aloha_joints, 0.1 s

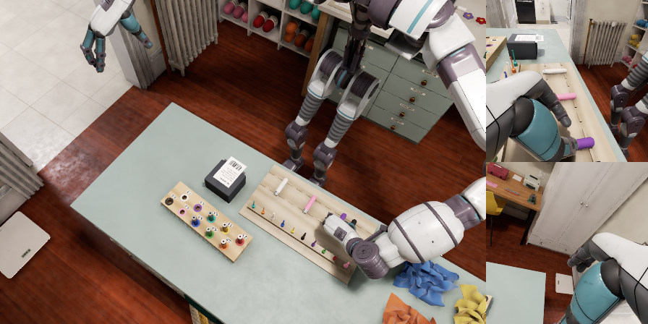R joints 95 46 -49 97 57 -104 47, 749 -291 586, 0 0 -100, 98 -20 0, 119, tips 21 -13 152, 30 130 154, 6 130 155. L joints 75 66 -95 85 131 -73 -64, 478 387 64, -56 -10 -83, -22 98 3, 8, tips 21 -38 153, 24 -78 155, 8 -55 93. Torso joints 549. Base. Camera 1027 414 1242, -35 -33 -87, -70 72 1
[1.316, 1.150, -1.657, 1.479, 2.293, -1.274, -1.125, 0.07, 0.021, -0.038, 0.153, 0.024, -0.078, 0.155, 0.008, -0.055, 0.093, 1.659, 0.800, -0.863, 1.690, 0.997, -1.812, 0.812, 1.00, 0.021, -0.013, 0.152, 0.030, 0.130, 0.154, 0.006, 0.130, 0.155, 0.549, 0.000, 0.000, 0.000]

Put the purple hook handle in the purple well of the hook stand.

[1.304, 1.147, -1.658, 1.464, 2.292, -1.282, -1.141, 0.07, 0.021, -0.037, 0.153, 0.024, -0.079, 0.155, 0.008, -0.055, 0.093, 1.658, 0.800, -0.863, 1.688, 0.997, -1.811, 0.811, 1.00, 0.021, -0.013, 0.152, 0.030, 0.130, 0.154, 0.006, 0.130, 0.155, 0.550, 0.000, 0.000, 0.000]
